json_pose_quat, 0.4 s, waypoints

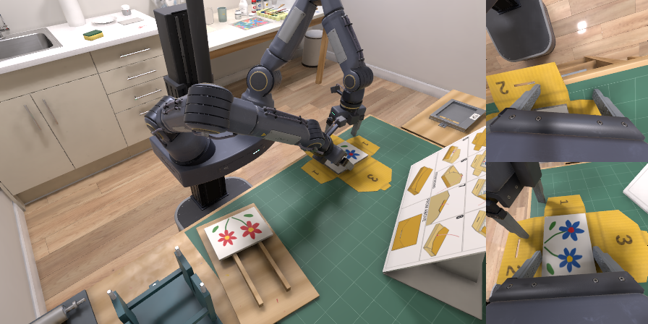R 428 203 17, 4 69 -73, 100 -5 0, 101. L 356 317 14, -5 -2 -100, 34 94 -3, 104. Base. Camera 798 -456 637, -60 44 -67, 62 79 -4
{"right": {"position": [0.428, 0.203, 0.017], "rotation": [0.254, -0.674, -0.639, -0.269], "gripper": 0.101}, "left": {"position": [0.356, 0.317, 0.014], "rotation": [0.021, -0.174, -0.984, 0.012], "gripper": 0.104}, "base": [0.000, 0.000, 0.000]}

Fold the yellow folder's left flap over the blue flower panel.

{"right": {"position": [0.427, 0.202, 0.004], "rotation": [0.247, -0.675, -0.644, -0.260]}, "left": {"position": [0.364, 0.318, 0.015], "rotation": [0.022, -0.174, -0.984, 0.015]}}
